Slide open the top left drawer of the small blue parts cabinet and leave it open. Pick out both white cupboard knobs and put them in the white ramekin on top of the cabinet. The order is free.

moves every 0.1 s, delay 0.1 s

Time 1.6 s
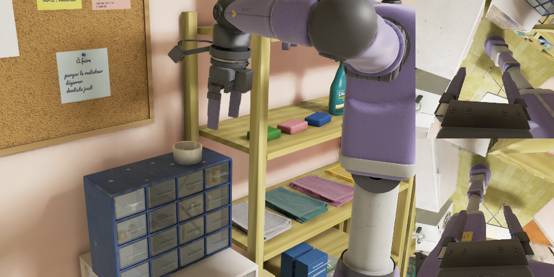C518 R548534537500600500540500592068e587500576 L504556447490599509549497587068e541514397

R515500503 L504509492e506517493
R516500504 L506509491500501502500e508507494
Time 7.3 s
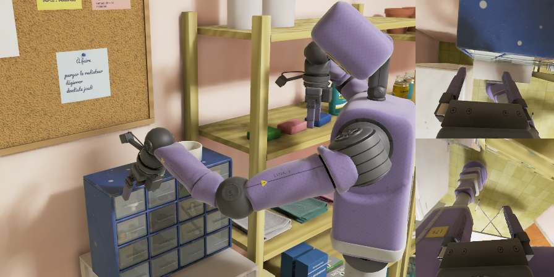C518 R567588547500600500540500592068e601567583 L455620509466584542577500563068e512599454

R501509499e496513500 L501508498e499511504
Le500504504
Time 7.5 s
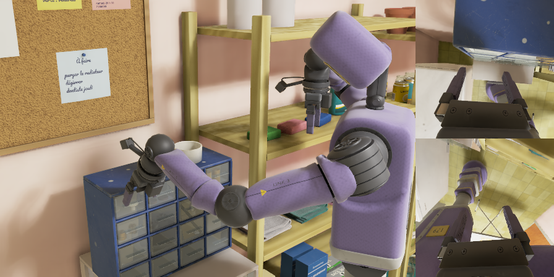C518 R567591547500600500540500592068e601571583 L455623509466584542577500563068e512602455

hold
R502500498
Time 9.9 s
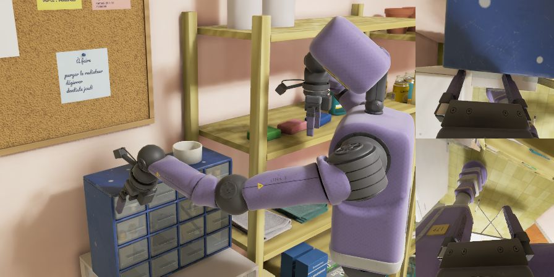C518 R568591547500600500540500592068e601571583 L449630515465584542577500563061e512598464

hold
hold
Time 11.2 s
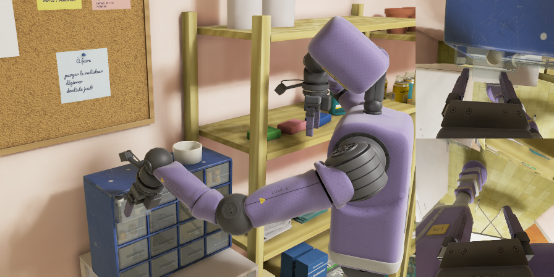C518 R567591547501600500540500592068e601571583 L456630506465584542577500563056e514608450

L522499473
L522499473
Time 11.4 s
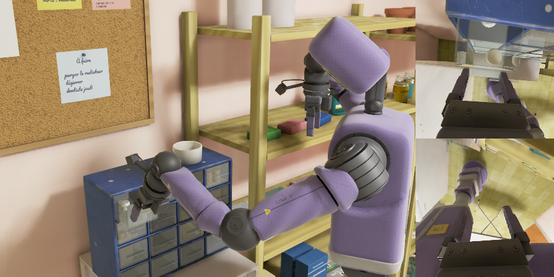C518 R567591547501600500540500592068e601571583 L461630500465584542577501563056e516611443

L519499476
L515499482
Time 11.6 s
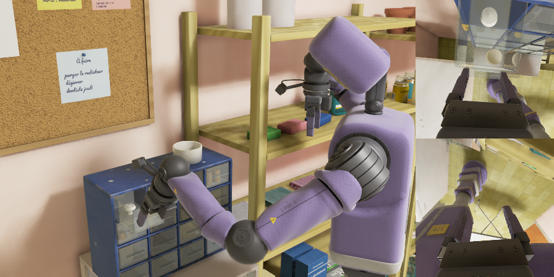C518 R567591547501600500540500592068e601571583 L465630494465584542577501563056e519613437

L510499489
hold
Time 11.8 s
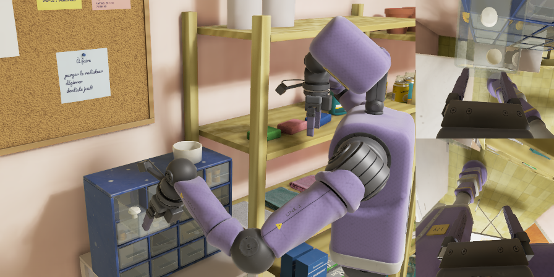C518 R568591547501600500540500592068e601571583 L468630491465584542577501563056e520614434

L502499499
hold
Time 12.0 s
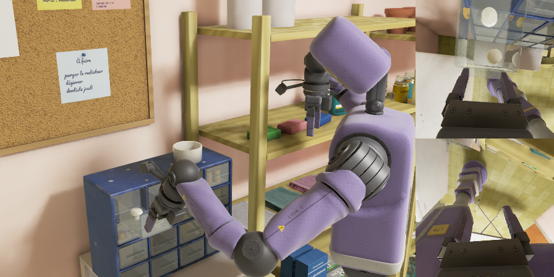C518 R568591547501600500540500592068e601571583 L468630491465584542577501563056e520614434

hold
hold
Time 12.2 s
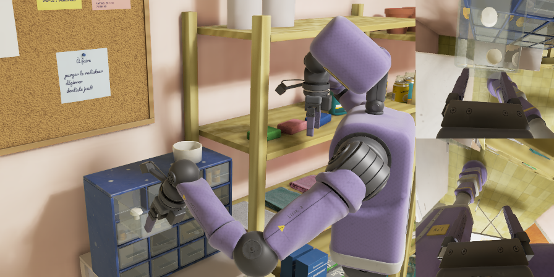C518 R567591547501600500540500592068e601571583 L468630491465584542577501563056e520614434

hold
L501499501
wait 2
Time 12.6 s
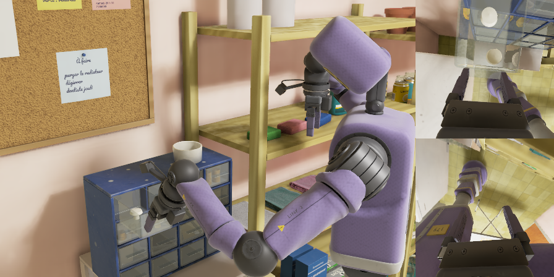C518 R567591547501600500540500592068e601571583 L468630491465584542577501563056e520614434

hold
L501499500501500500510
L501499500501500500506
hold
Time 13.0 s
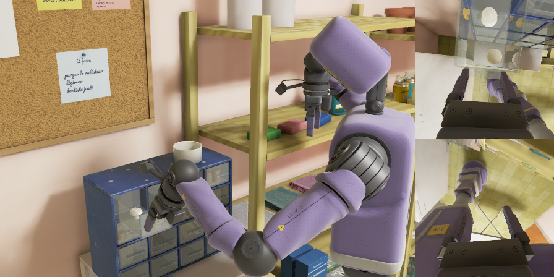C518 R568591547500600500540500592068e601571583 L468630491465584542577500563061e520614434

hold
L502496499
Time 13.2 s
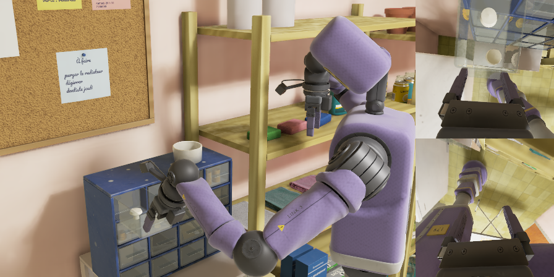C518 R568591547500600500540500592068e601571583 L468630491465584542577500563062e520614434

L503490498501500500500
L503479496502500501500
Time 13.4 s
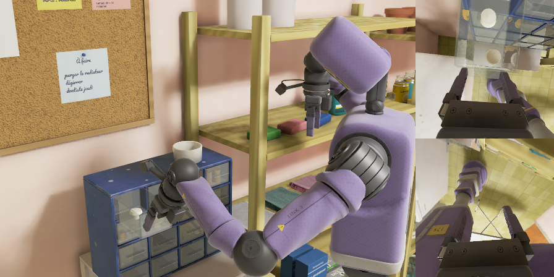C518 R567591547501600500540500592068e601571583 L469628491465584543577500563062e520613434

L504467495503499503500
L498467503504498503500
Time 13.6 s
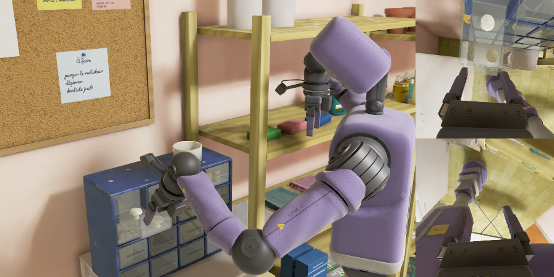C518 R567591547501600500540500592068e601571583 L469621490463582544577500564062e519611433

L486476519505498503500
L478486528505498504500
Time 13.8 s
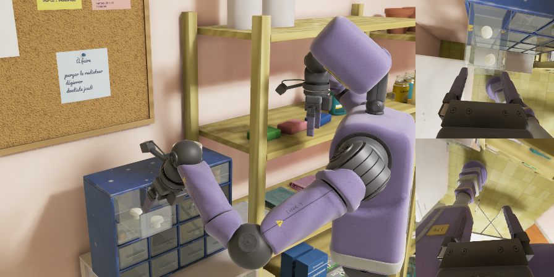C518 R568591547500600500540500592068e601571583 L466615494461579547576499565062e516609437

L478493529504498504500
L483497523503498503500
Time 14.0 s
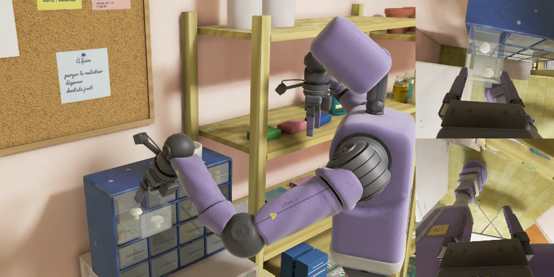C518 R567591547500600500540500592068e600571583 L462614499459577548575499566062e515608440

L490499515502499502500
L495499507
